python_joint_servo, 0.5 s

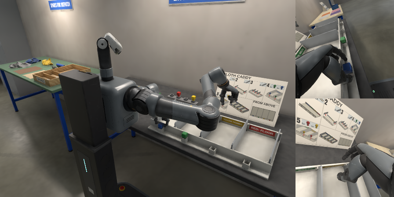R joints 16 84 -9 112 54 -84 67, 560 -474 189, 0 0 -100, 77 -63 0, 29, tips 17 15 124, 26 77 125, 6 44 75, -13 40 67. L joints 62 30 -73 126 65 -59 34, 291 -168 69, -31 -1 -95, -20 98 5, 31, tips 17 -14 123, 26 -79 125, 6 -44 75, -13 -40 67. Torso joints 601. Base. Camera -557 -752 728, 70 57 -43, 61 -79 -4
right.servo_j([0.283, 1.461, -0.150, 1.958, 0.938, -1.461, 1.165])
right.gripper.move(0.029)
right.move_thumb(0.017, 0.015, 0.124)
right.move_index(0.026, 0.077, 0.125)
right.move_middle(0.006, 0.044, 0.075)
right.move_ring(-0.013, 0.040, 0.067)
left.servo_j([1.079, 0.518, -1.280, 2.208, 1.139, -1.035, 0.585])
left.gripper.move(0.031)
left.move_thumb(0.017, -0.014, 0.123)
left.move_index(0.026, -0.079, 0.125)
left.move_middle(0.006, -0.044, 0.075)
left.move_ring(-0.013, -0.040, 0.067)
torso.move(0.601)
base.move(0.000, 0.000, 0.000)

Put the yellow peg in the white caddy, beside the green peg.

right.servo_j([0.367, 1.422, -0.221, 1.985, 0.917, -1.494, 1.177])
left.servo_j([1.184, 0.537, -1.116, 2.262, 1.309, -1.143, 0.636])
left.move_ring(-0.013, -0.040, 0.066)
